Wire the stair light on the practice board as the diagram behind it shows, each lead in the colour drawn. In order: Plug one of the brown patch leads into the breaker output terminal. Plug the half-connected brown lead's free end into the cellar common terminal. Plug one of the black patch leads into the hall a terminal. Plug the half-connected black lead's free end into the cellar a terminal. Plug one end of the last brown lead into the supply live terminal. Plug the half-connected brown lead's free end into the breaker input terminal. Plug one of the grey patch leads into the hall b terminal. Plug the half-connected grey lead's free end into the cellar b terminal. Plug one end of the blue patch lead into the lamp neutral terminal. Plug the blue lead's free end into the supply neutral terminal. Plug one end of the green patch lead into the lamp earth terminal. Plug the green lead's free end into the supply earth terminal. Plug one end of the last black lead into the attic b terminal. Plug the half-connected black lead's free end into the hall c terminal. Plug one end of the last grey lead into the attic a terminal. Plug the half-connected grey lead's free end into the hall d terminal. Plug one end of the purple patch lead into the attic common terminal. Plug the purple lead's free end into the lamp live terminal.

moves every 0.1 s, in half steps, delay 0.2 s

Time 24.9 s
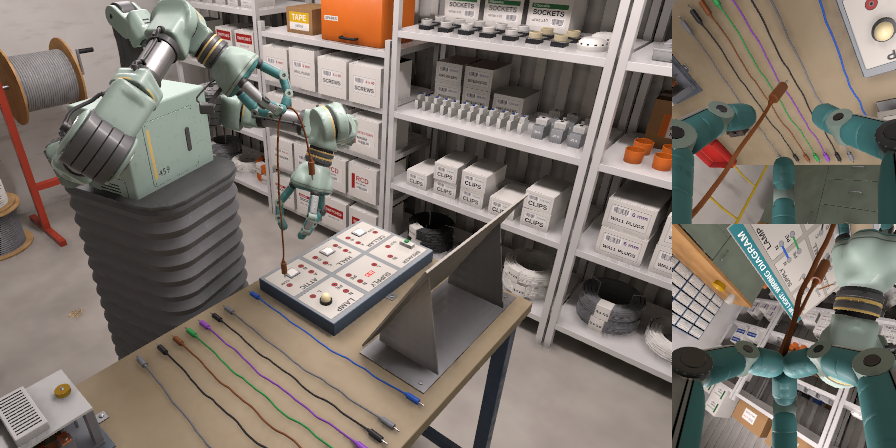C530 R477577483576564493503507600000t500491634i507504633m494504634e409573431 L479646488470590468561544566045t500530646i526485646m474485646e501618572

L468562464t500489496i487508494m514508494
L470562469t500497500i498501500m502501500
L477552479t500491496i488507494m512507494
L485538489t500478488i473515481m526515481
R498496504 L492520494t500498499i497502499m503502499
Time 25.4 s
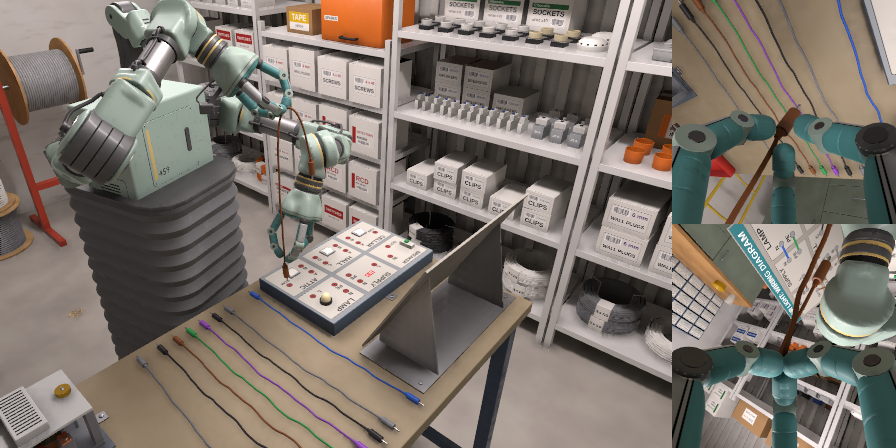C530 R477577483576564494503507600000t500491634i507504633m494504634e409573431 L473659480470590468561544566017t500517645i514492644m486492644e497626566

Lt500504503i504497504m497498504
L498500502t500510506i510493507m490493507
Lt500507504
hold
hold
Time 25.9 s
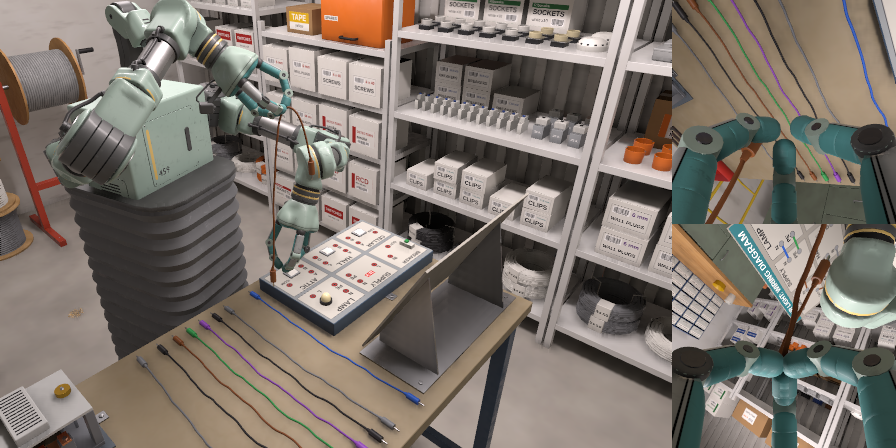C530 R477577483576564494503507600000t500491634i507504633m494504634e409573431 L472663479470590468561544566013t500516646i512493645m488493645e496629565

hold
hold
hold
hold
hold
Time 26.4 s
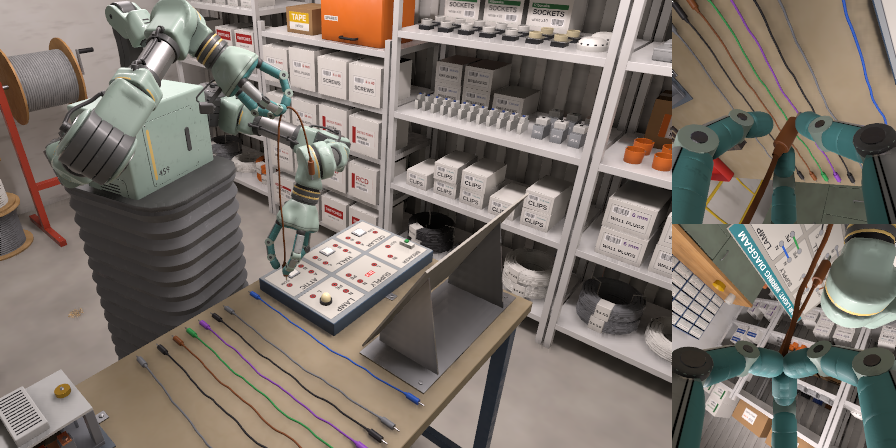C530 R477577483576564494503507600000t500491634i507504633m494504634e409573431 L472663479470590468561544566021t500519647i516491647m484491647e496629565

hold
hold
hold
hold
hold
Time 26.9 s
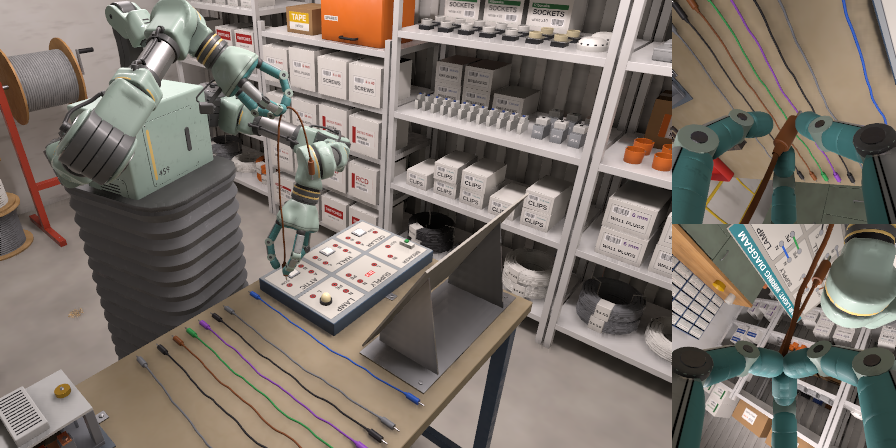C530 R477577483576564494503507600000t500491634i507504633m494504634e409573431 L472663479470590468561544566021t500519647i516491647m484491647e496629565

hold
hold
hold
Lt500495500i496502500m504502500
Lt500494500m504503500
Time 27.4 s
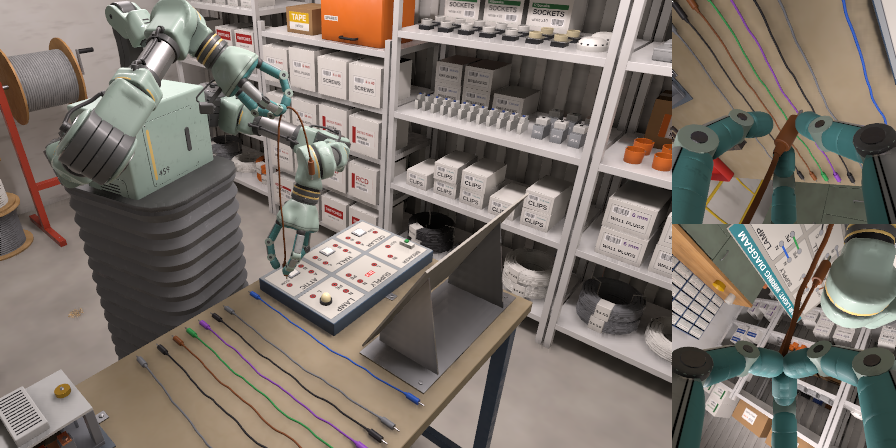C530 R477577483576564494503507600000t500491634i507504633m494504634e409573431 L472663479470590468561544566021t500519647i516491647m484491647e496629565

Lt500494500i495503500m505503500
Lt500494500i495503500m505503500
Lt500499499i498501499m502501499
Lt500492495i489506493m511506493
Lt500485491i480511486m520511486
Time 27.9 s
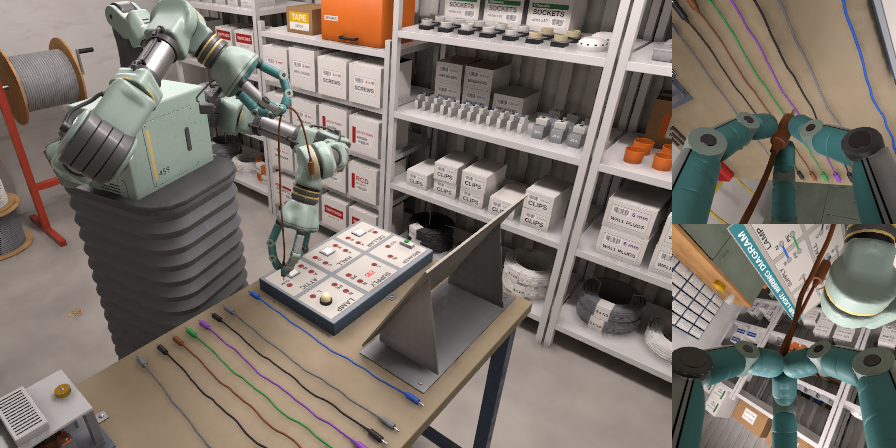C530 R477577483576564494503507600000t500491634i507504633m494504634e409573431 L472663479470590468561544566011t500512648i512493648m488493648e496629565

Lt500480488i475514481m525514481
Li476513483m524513483
Lm524513483
Lt500483490
hold
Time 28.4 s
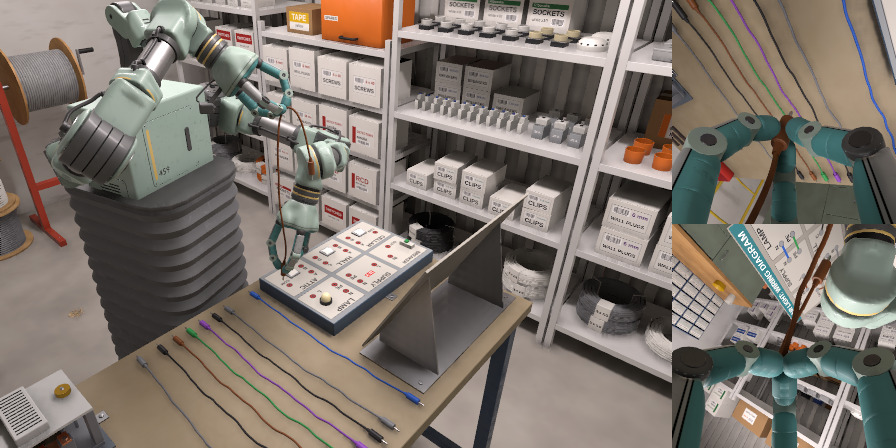C530 R477577483576564494503507600000t500491634i507504633m494504634e409573431 L472663479470590468561544566007t500510645i511494646m489494646e496629565

hold
R504504508500498500500 L507496514
R513510513500494502500 L519496529502498498500
R532518530500492504500 L541498556504494498500
R546520548500490504500 L558498577504490498500
R559524559500490504500 L573498593504490498500
R561526565500488504500 L577496598504490498500
R561526561500488504500 L577496600504490498500
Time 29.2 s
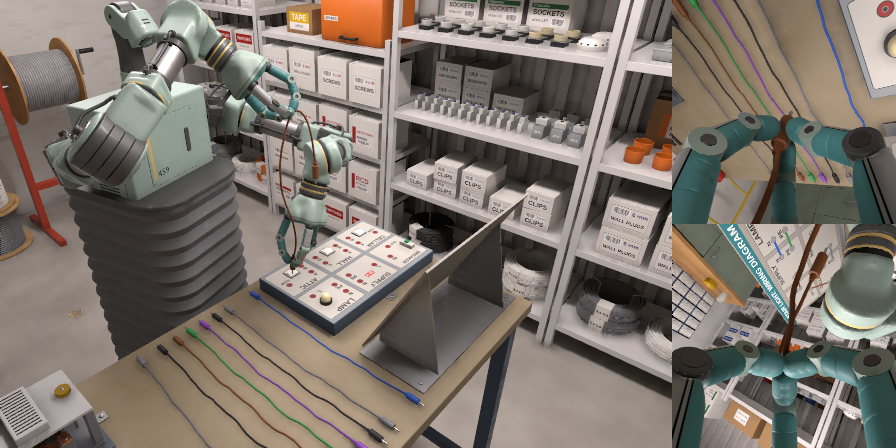C530 R481579487575566497498506600000t500491634i507504633m494504634e413575434 L478663486472591468559542569007t500510645i511494646m489494646e499628573

R559528557500488504500 L575496598504488498500
R557530553502486504500 L575498598504488498500
R557532551502486504500e554540543 L575498596506488498500
R556534549502486506500 L575498596506490498500
R556532549500484506500 L577496596506490498500i475512483
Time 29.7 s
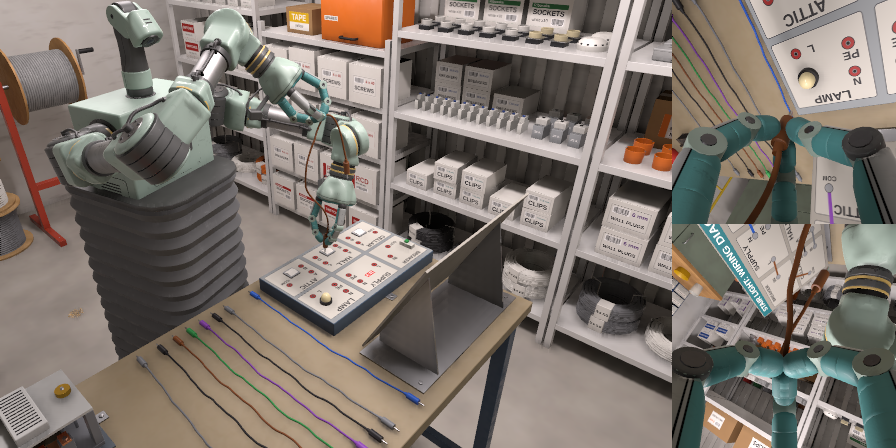C530 R496586501573569504489506599000t500491634i507504633m494504634e426579444 L496663509476592468554539575007t500510645i511494646m489494646e503626595

R556534549500484504500 L575498598504490498500
R554534549500484504500 L575496596504488496500
R554534549502486504500 L575498596506488496500
R554536549502486506500 L575500594506488498500
R552546545502486504500 L571512591506490498500
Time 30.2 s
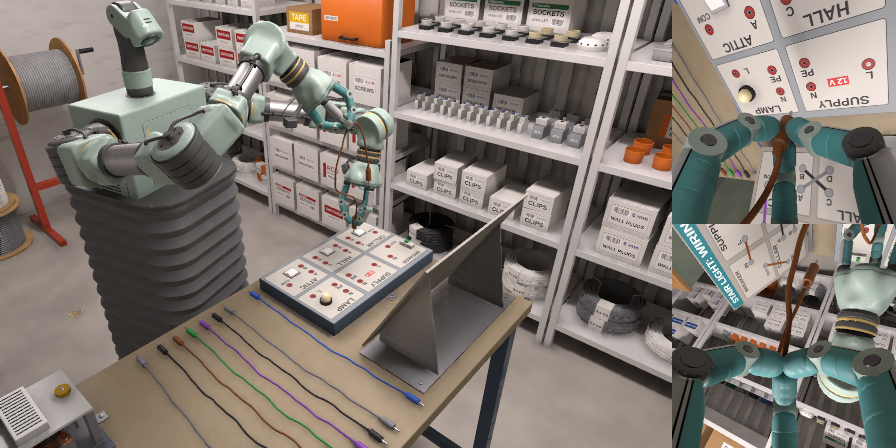C530 R510595513568572513476504597000t500491634i507504633m494504634e436587454 L514663531480593470548536580007t500510645i510494646m489494646e502622614

R550562542500486504500 L566528585504490498500
R544582536500488504500 L560550579504488496500
R538596530500488504500 L554566571506488496500
R527604519502490504500 L543576556m525512483
R516602507502490504500 L532578540504494498500
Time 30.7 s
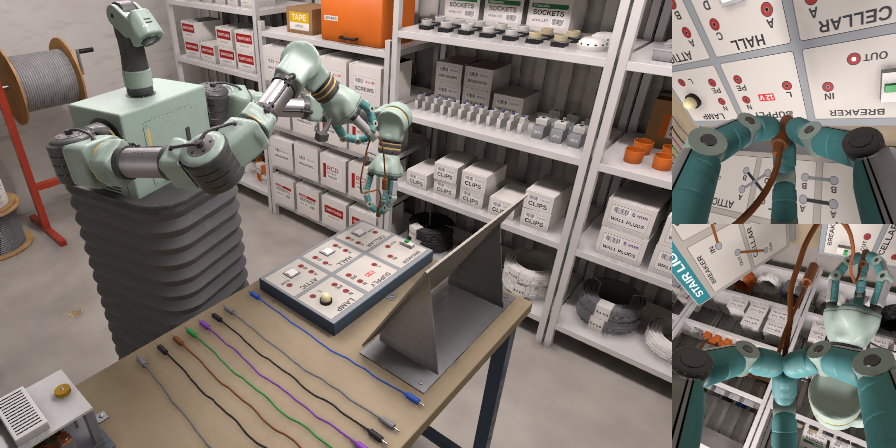C530 R522608524563575521466502594000t500491634i507504633m494504634e443595464 L531668551484595471541532585007t500510645i510494646m489494646e499620625

R504596494502490502500 L515574521
R495586484500492502500 L504568508
R491564484 L498550500
R492540492 L496534500
L496514500
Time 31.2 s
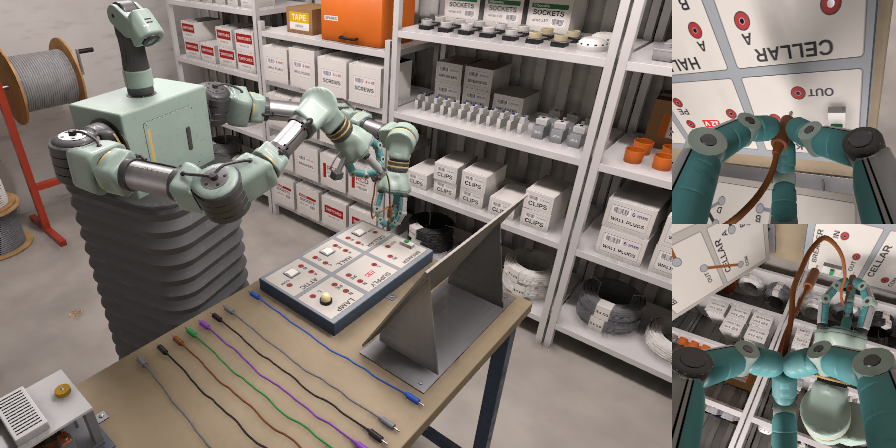C530 R526631525559576527458500591000t500491634i507504633m494504634e444612464 L538686560487595473537530588007t500510645i510494646m490494646e497627627

R496504500
hold
hold
hold
hold
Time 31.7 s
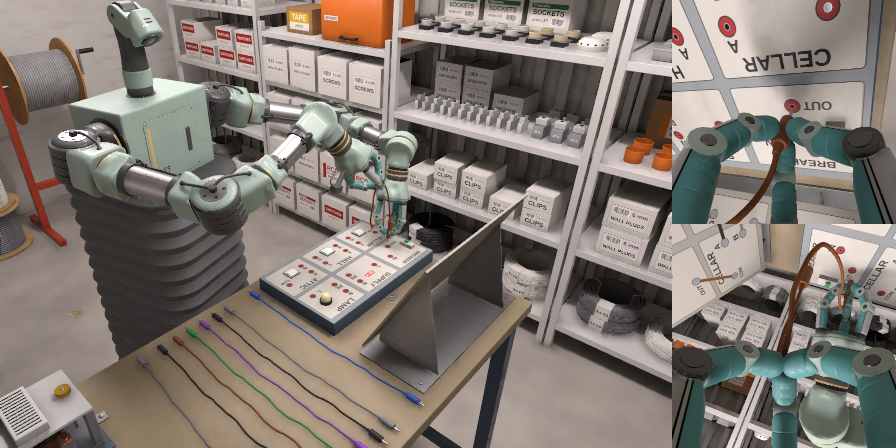C530 R526636525558577527458500591000t500491634i507504633m494504634e443616463 L538691561487595473537530588007t500510645i510494646m490494646e496630627

hold
R496496496 L496496496
L496494496
R494496496
Li475511482m525512482
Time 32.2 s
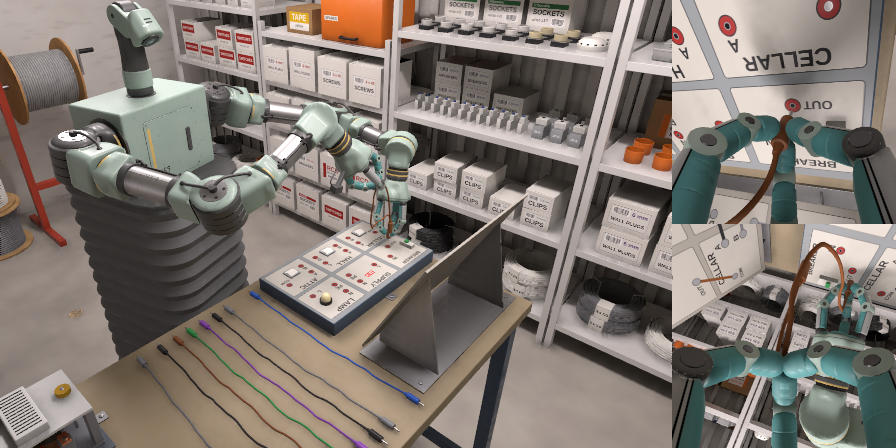C530 R526636524558577527458500591000t500491634i507504633m494504634e443616463 L538690560487595473537530588007t500510645i510494646m490494646e496630627

hold
hold
hold
hold
hold
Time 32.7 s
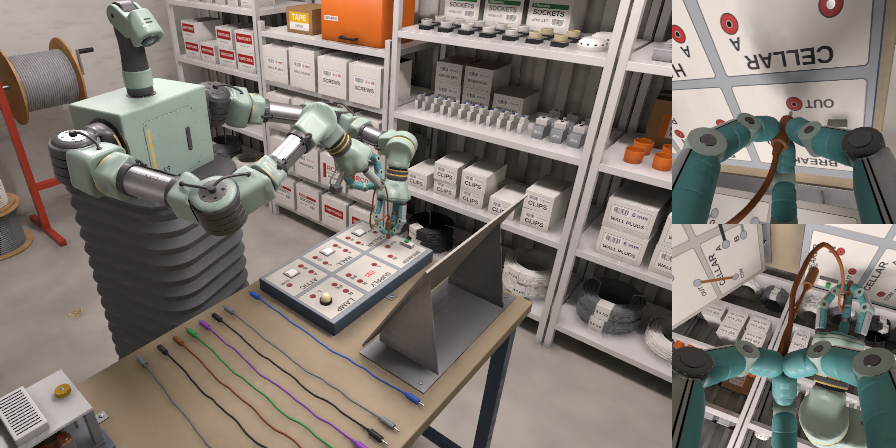C530 R526636524558577527458500591000t500491634i507504633m494504634e443616462 L538690560487595473537530588007t500510645i510494646m490494646e496629627

hold
hold
hold
hold
hold
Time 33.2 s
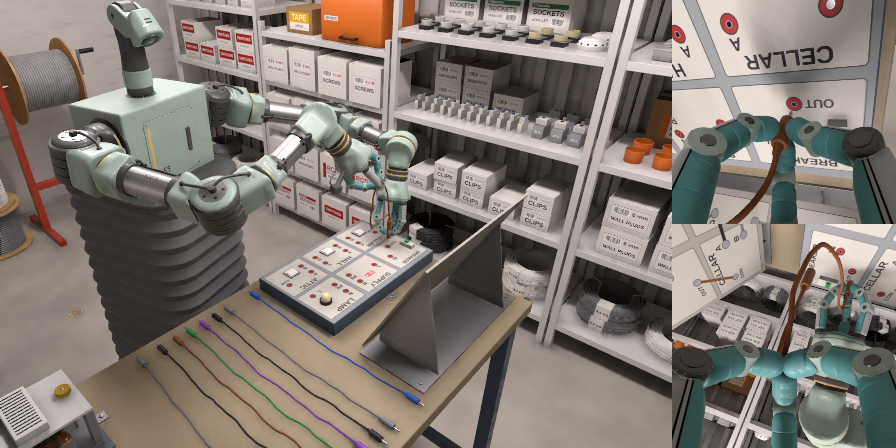C530 R526636524558577527458500591000t500491634i507504633m494504634e443616462 L538690560487595473537530588007t500510645i510494646m490494646e496629627

hold
hold
hold
hold
hold
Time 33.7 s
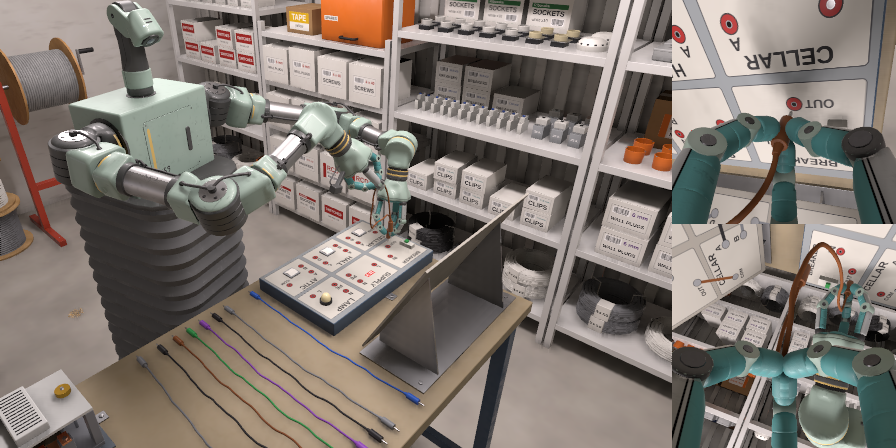C530 R526636524558577527458500591000t500491634i507504633m494504634e443616462 L538690560487595473537530588007t500510645i510494646m490494646e496629627

hold
hold
hold
hold
L496498498
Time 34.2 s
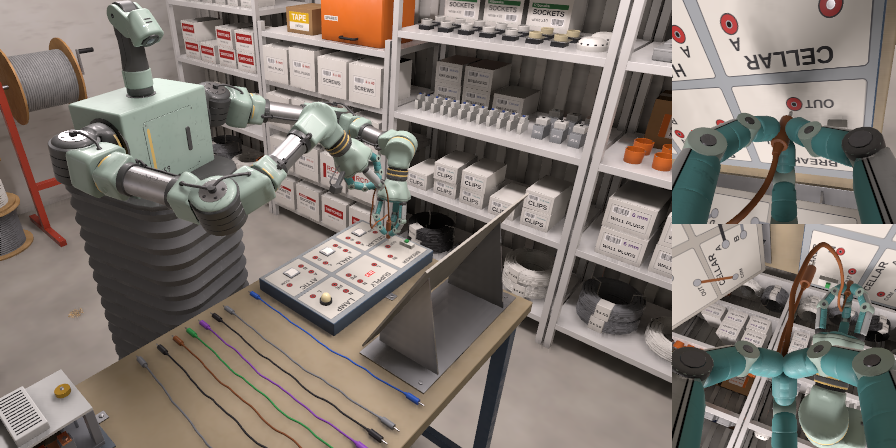C530 R526636524558577527458500591000t500491634i507504633m494504634e443616462 L538690560487595473537530588007t500510645i510494646m490494646e496629627

L496502498
L496506498
L498508496
L498508496
L498510496
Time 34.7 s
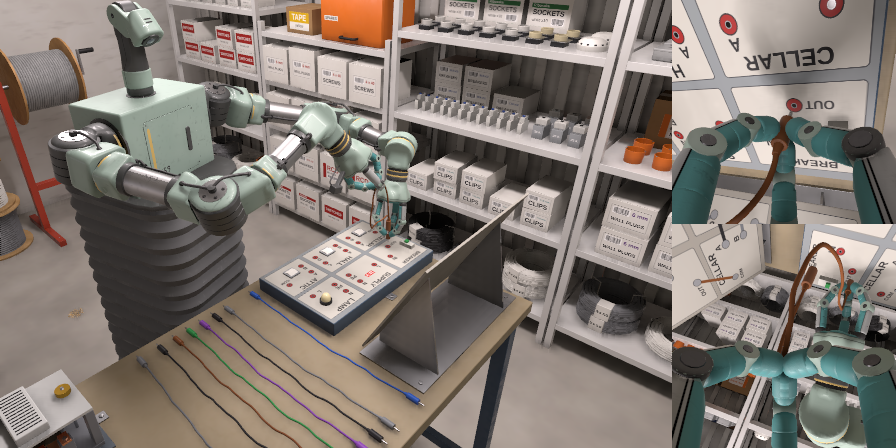C530 R526636524558577527458500591000t500491634i507504633m494504634e443616462 L538691560487595473537530588007t500510645i510494646m490494646e496630627

L496510496500498498500
L496510496t500484491i474511483m526511482
L496510498
L498510500
L496512500
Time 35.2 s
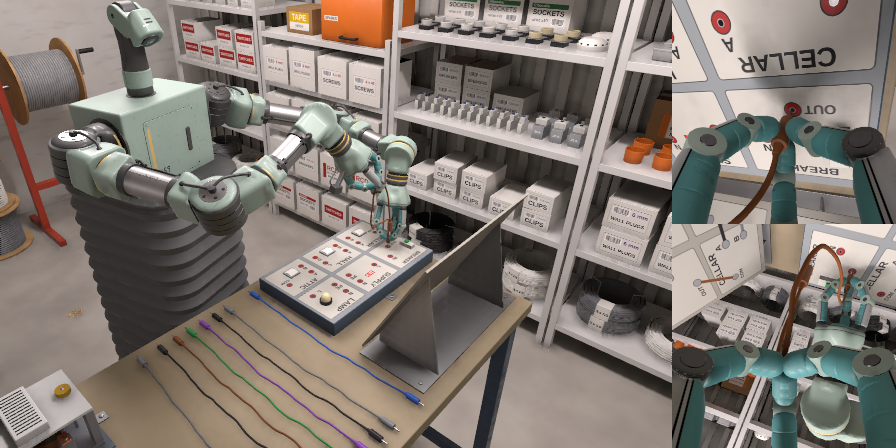C530 R526636524558577527458500591000t500491634i507504633m494504634e443616462 L538694559488596473537530588007t500510645i510494646m490494646e496632626

L496512498
L496516498
L496518500
L496518500
L494520500
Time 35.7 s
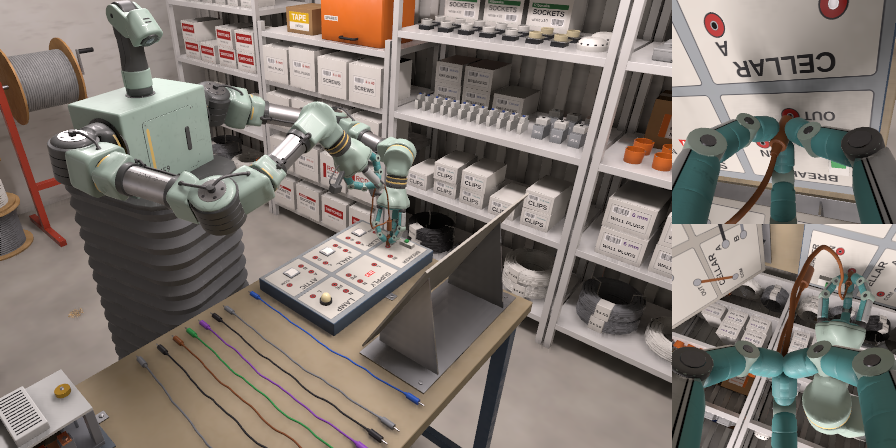C530 R525636524558577527458500591000t500491634i507504633m494504634e443616462 L538696559488596473537530588007t500510645i510493646m490493646e496633626

L494524500
L494526502
L494528502t500484491i477515483m523515483
hold
hold
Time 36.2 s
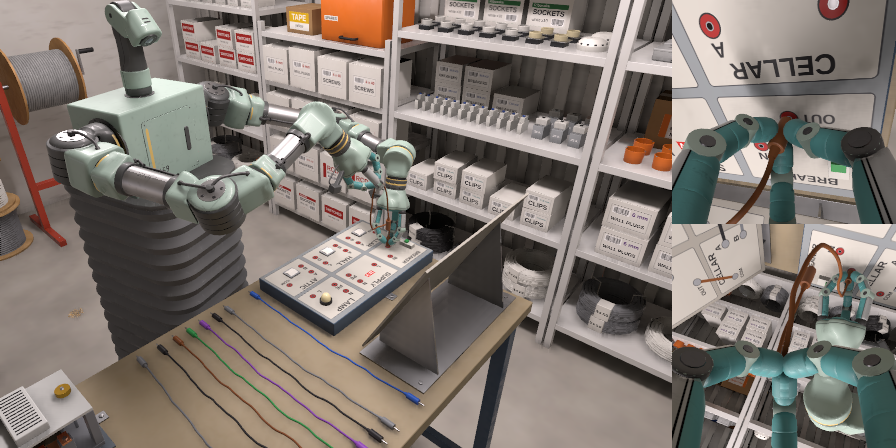C530 R525636524559577527458500591000t500491634i507504633m494504634e443616463 L538697559489595472537530588007t500508644i510492646m490492646e496633625

hold
R500498498
hold
hold
hold
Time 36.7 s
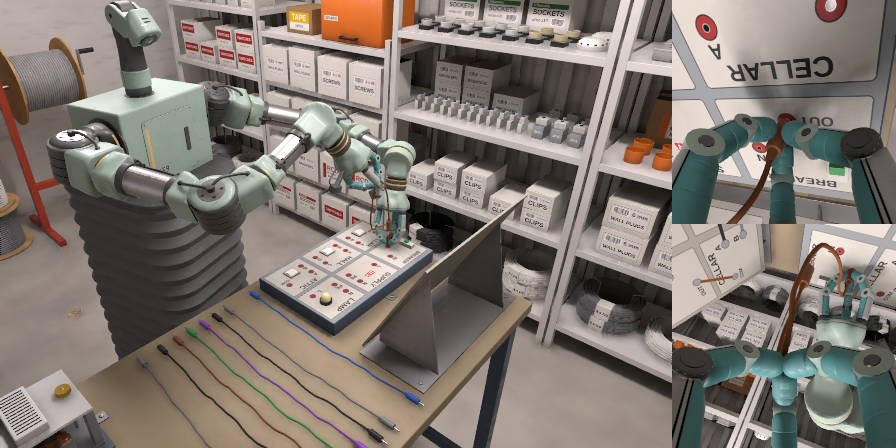C530 R525636524558577527458500591000t500491634i507504633m494504634e443616463 L538698559489595472537530588006t500507643i511492646m490492646e496634626

L492520500500502502500
L494516500498502504500
L494514502494500504500
L494512502494500504500
L494514502494500502500
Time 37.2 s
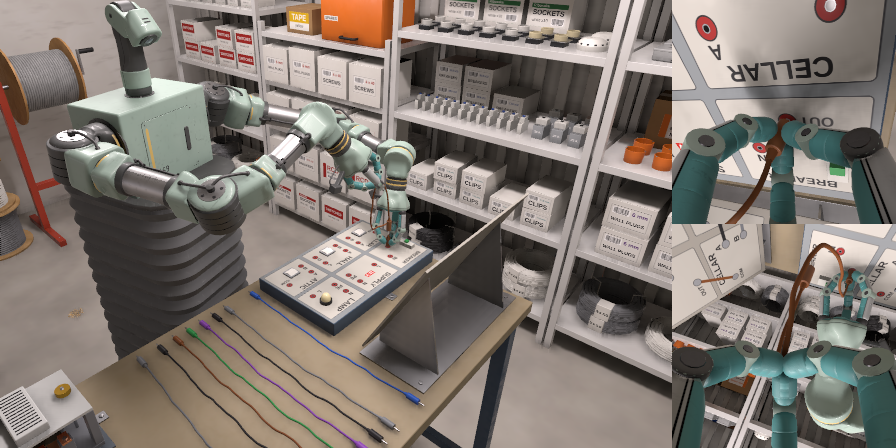C530 R525636524558577527458500591000t500491634i507504633m494504634e443616463 L538698559488595471537531587006t500507643i511492646m489492646e496634626

L494516500
L492522500
L492526500
L492530500
L494526498
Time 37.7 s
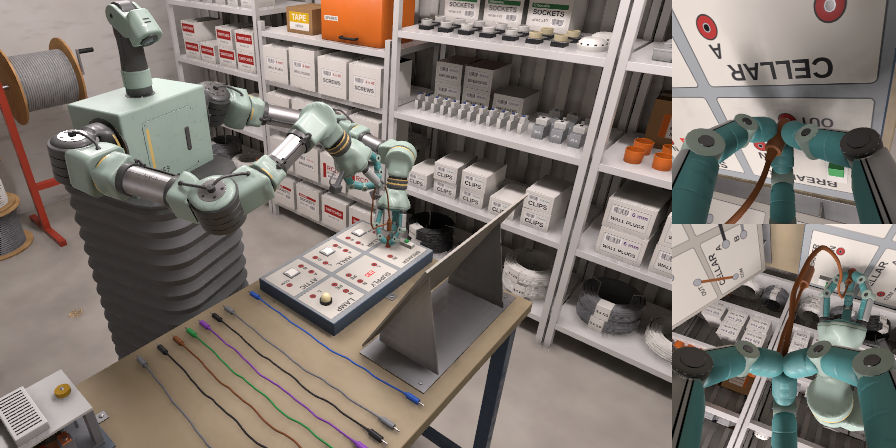C530 R525636524558577527458500591000t500491634i507504633m494504634e443616463 L538698560487593467537536586006t500507643i511492646m489492646e495635627

hold
hold
hold
L494520498t500493497i487509493m513508493
L494512498t500501500i499500500m501500500
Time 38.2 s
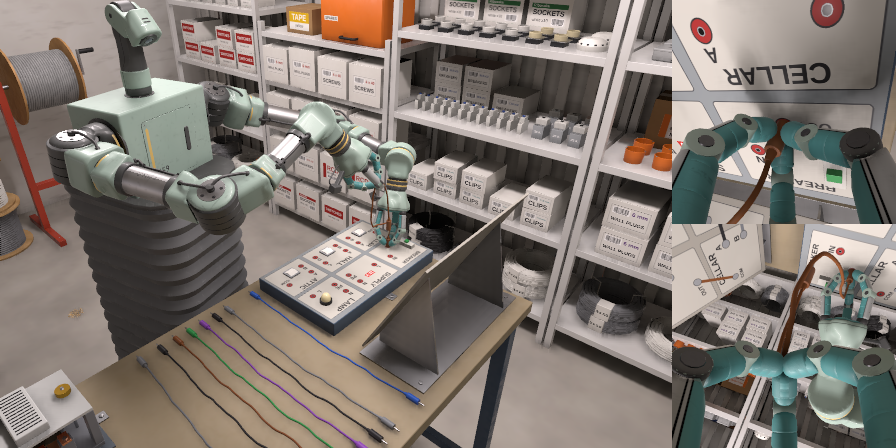C530 R525636524559577527458500591000t500491634i507504633m494504634e443616463 L538699560487593467536536586006t500506643i511491646m489492646e495635627

L494500500t500502500i501500500m499499500
L496484500t500504501i501499500m498499500
L498462506t500504500i502499499m498498499
L503444514500500500500t500510501i506497499m494497499
L509430522t500516502i512494499m490495500
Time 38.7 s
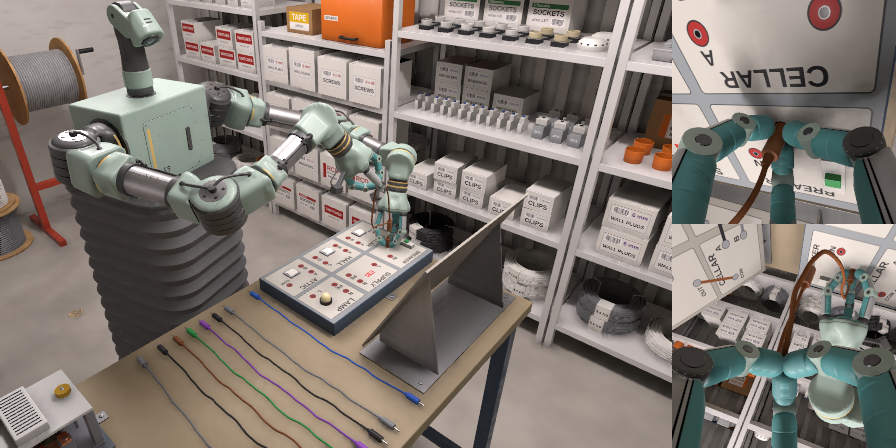C530 R526637524558577527458500591000t500491634i507504633m494504634e443616463 L539699560486594468536535586011t500508643i513490647m487491647e495635627

L517420527t500514503i510496500m491496501
L527410529t500509502
L533402524500502500500t500504501i502500500
L530398507498506502500
L521398481496512502500t500501500m499500500
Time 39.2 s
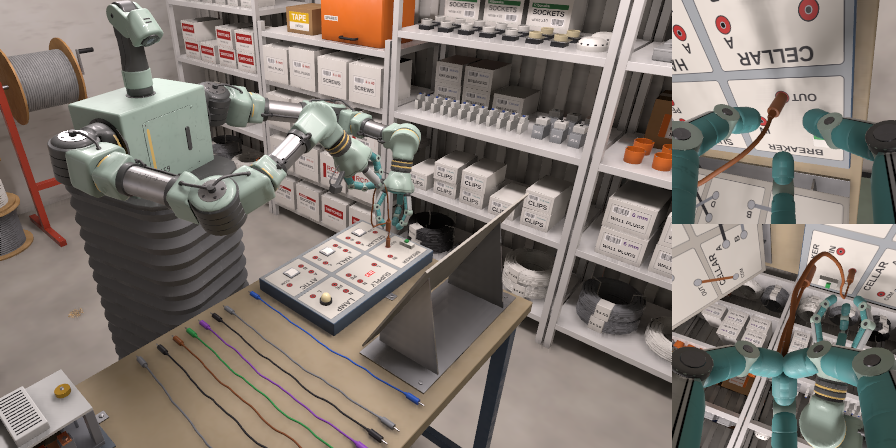C530 R526636524558577527458500591000t500491634i507504633m494504634e443616462 L542684565486594468536535586037t500525646i524485646m477486647e496627630

L512400451496516502500
L505402432496518502500
L502402422494520502500
L500404420494520502500
L498408420494520502500
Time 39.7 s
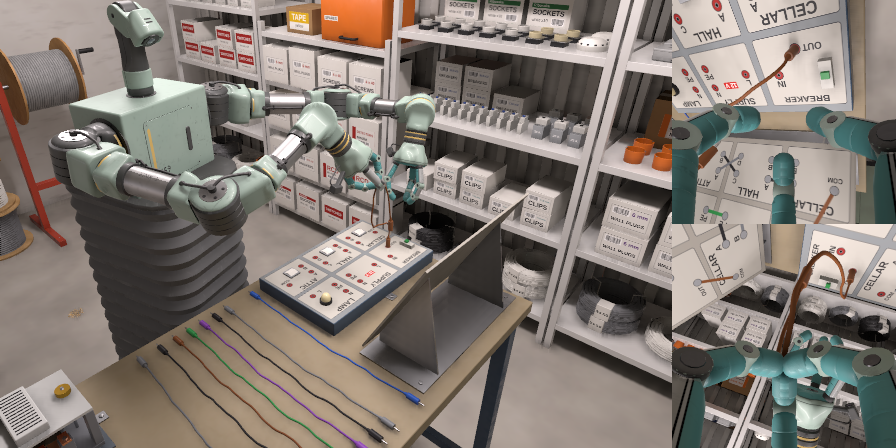C530 R526636524558577527458500591000t500491634i507504633m494504634e443616462 L547662560481592467543538582040t500527646i524486646m476486647e501614621

L492418420494518502500
L480444423494514502500
L466472428496510502500
L463498444
L466510460
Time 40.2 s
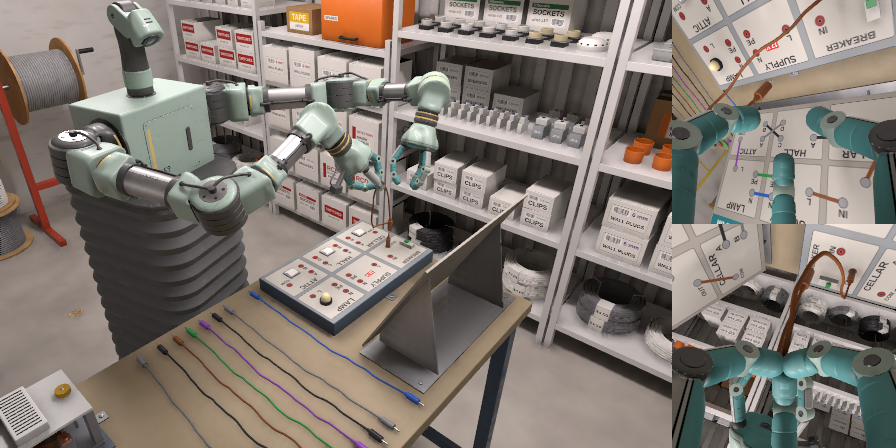C530 R526636524558577527458500591000t500491634i507504633m494504634e443616462 L547643542474590465554543573040t500527646i524486646m476486647e504602602

L477510479
hold
hold
hold
hold
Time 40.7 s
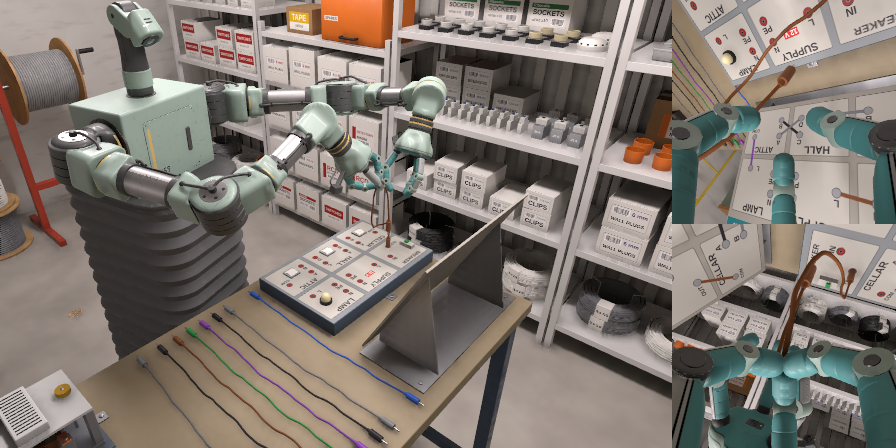C530 R526636524558577527458500591000t500491634i507504633m494504634e443616463 L542644533473590466555544571040t500527646i524486646m476486647e504604599

hold
L494500500
hold
hold
hold
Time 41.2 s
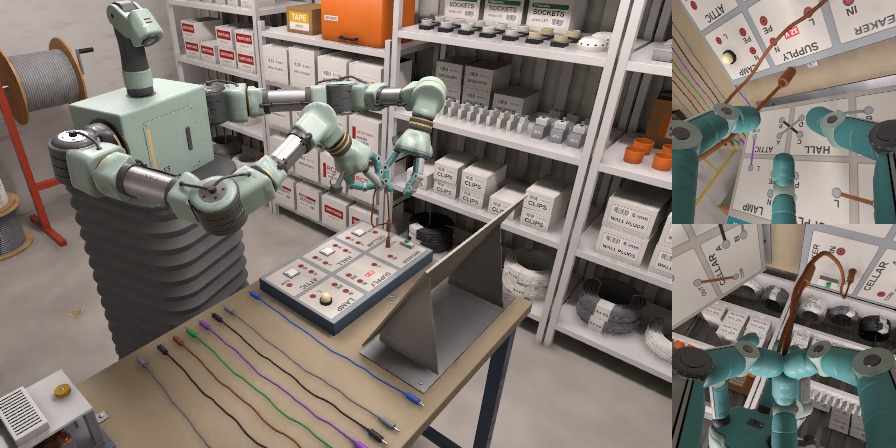C530 R526636524558577527458500591000t500491634i507504633m494504634e443616462 L542644533473590465555544571040t500527646i524486646m476486647e504604599

hold
hold
hold
hold
hold
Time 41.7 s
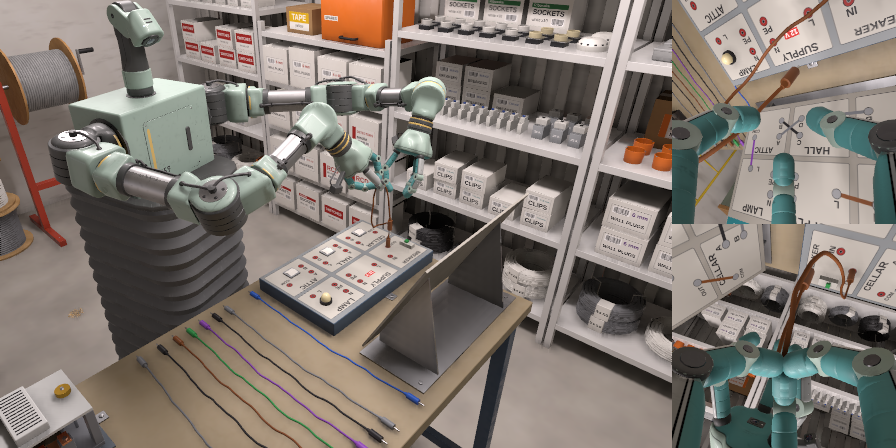C530 R526636524558577527458500591000t500491634i507504633m494504634e443616462 L542645533473590465555544571040t500527646i524486646m476486647e504604599

hold
hold
hold
hold
hold
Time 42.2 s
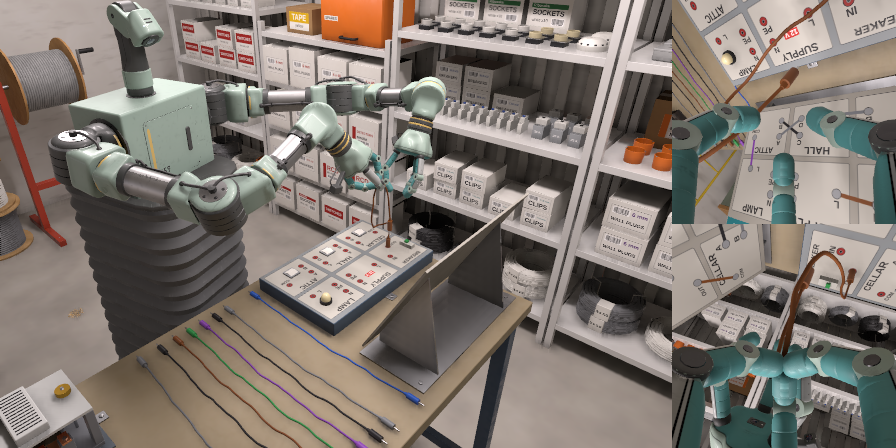C530 R526636524558577527458500591000t500491634i507504633m494504634e443616462 L542645533473590465555544571040t500527646i524486646m476486647e504604599

hold
hold
hold
hold
hold
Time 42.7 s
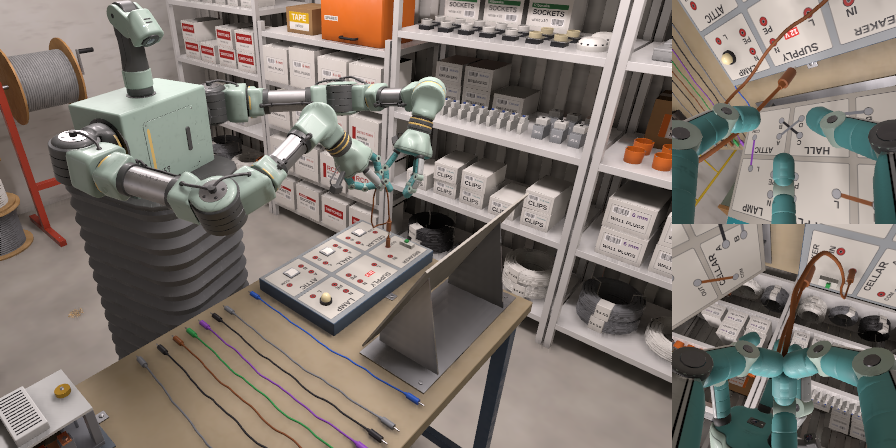C530 R526636524558577527458500591000t500491634i507504633m494504634e443616462 L542645533473590465555544571040t500527646i524486646m476486647e504604599

hold
hold
hold
hold
hold
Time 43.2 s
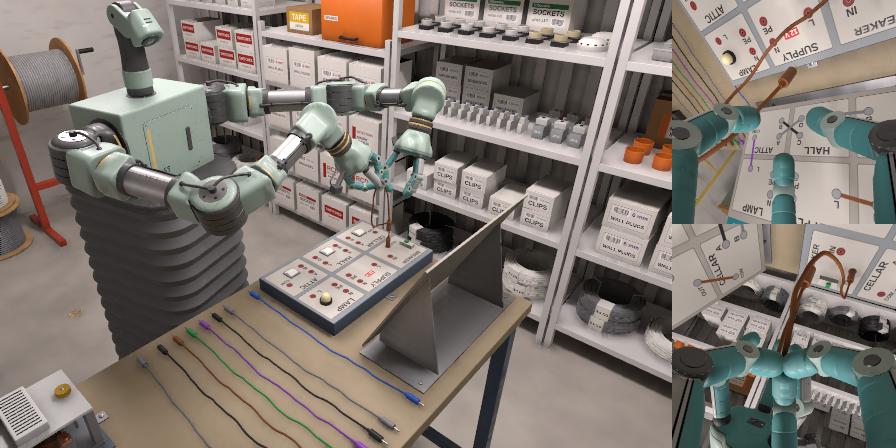C530 R526636524558577527458500591000t500491634i507504633m494504634e443616462 L542645533473590465555544571040t500527646i524486646m476486647e504604599

hold
hold
hold
hold
hold
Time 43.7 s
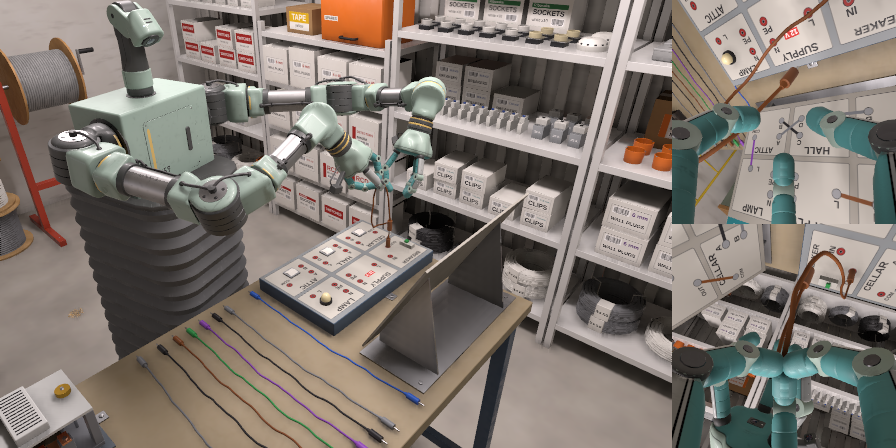C530 R526636524558577527458500591000t500491634i507504633m494504634e443616462 L542645533473590465555544571040t500527646i524486646m476486647e504604599

hold
hold
hold
hold
L490510496t500497501i497502501m504502500
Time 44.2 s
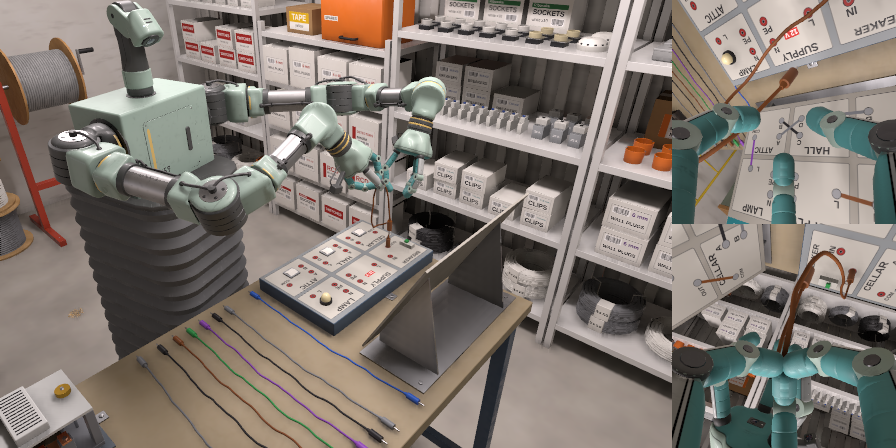C530 R526636524558577527458500591000t500491634i507504633m494504634e443616462 L542645533473590465555544571040t500527646i524486646m476486647e504604599

L484528493502500498500t500496501m505503500
L477550489504500498500t500495500i496502500e502542492
L475562485506500498500t500498499i498501499m502501499
L471572481506500498500t500493497i491505496m508505496
L471570481504500498500t500499500i498502500m501501500
